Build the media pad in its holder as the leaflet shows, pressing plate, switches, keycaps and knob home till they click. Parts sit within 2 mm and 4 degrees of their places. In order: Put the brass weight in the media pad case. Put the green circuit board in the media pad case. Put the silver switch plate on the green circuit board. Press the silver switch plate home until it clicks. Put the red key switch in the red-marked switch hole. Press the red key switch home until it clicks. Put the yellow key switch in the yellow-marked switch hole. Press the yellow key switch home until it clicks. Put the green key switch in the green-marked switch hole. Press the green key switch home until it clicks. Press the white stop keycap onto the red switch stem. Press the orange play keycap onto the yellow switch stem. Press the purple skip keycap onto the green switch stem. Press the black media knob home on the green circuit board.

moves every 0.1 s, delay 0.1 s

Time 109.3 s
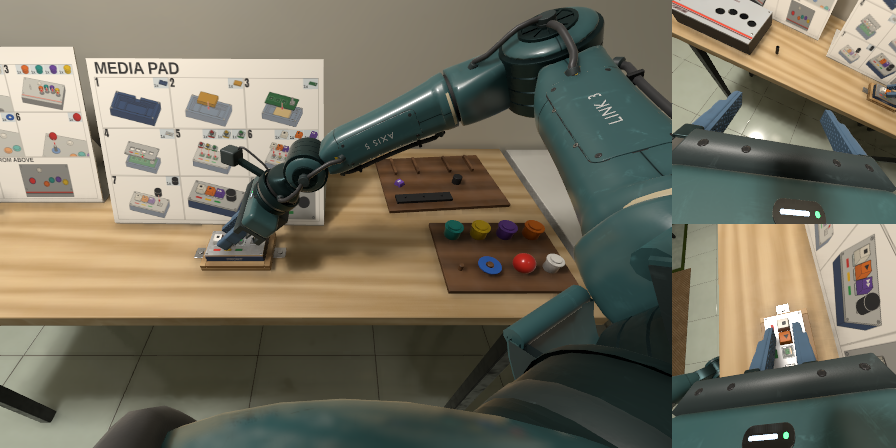C545 R451603344428570500500500600024e556530338 L371565270482564574597500524110e390581175 E471545

R500499500
R500492500
R501482500500502500500
R508471502500508499500e511477495
R517466505500516498500e521479493
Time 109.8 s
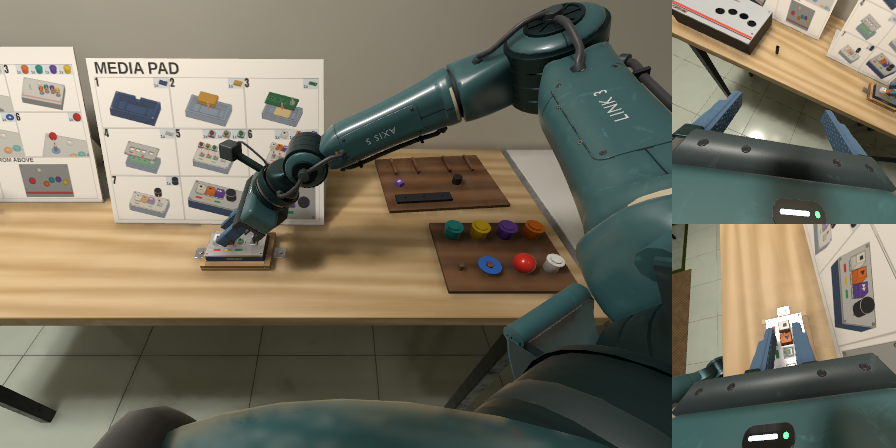C545 R451598344428570502502500600024e558525337 L371565270482564574597500524110e390581175 E471545

R526471508500524497500e530493493
R532480510499529497500e530504494
R534486511499532497500e524505495
R535490511499533497500e517502496
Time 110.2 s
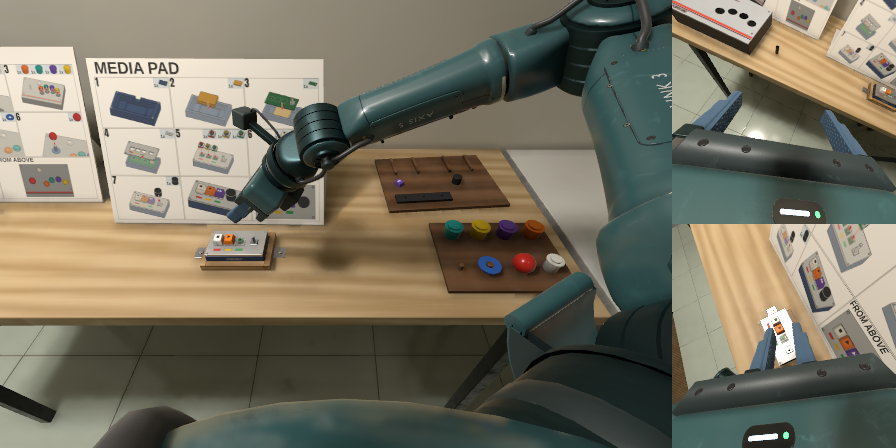C545 R463588347436573525537500593024e570525334 L371565270482564574597500524110e390581175 E471545

R536494511498532497500e512499496
R537496512498532497500e508498497
R537497512497532497500e505498498
R538498511497533498500e502496498
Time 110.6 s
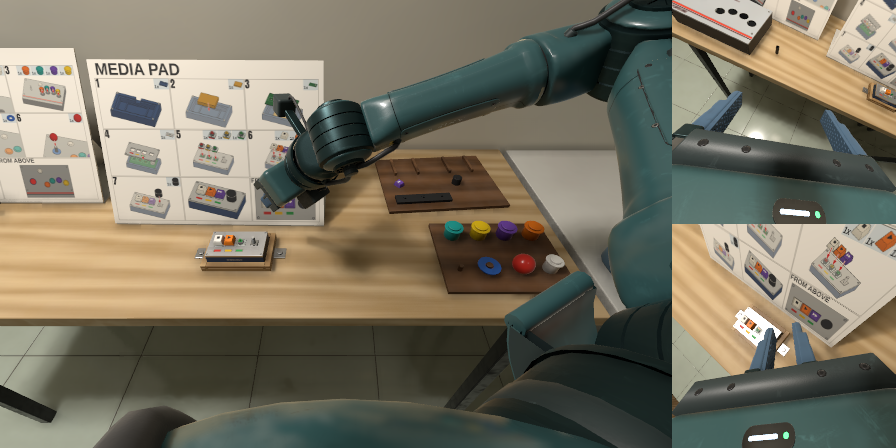C545 R476585352453575546570500571024e574525333 L371566270482564574597500524110e390581175 E471545

R538500512497532498500
R538502512496532498500
R538503513496532498500
R539504513496532498500
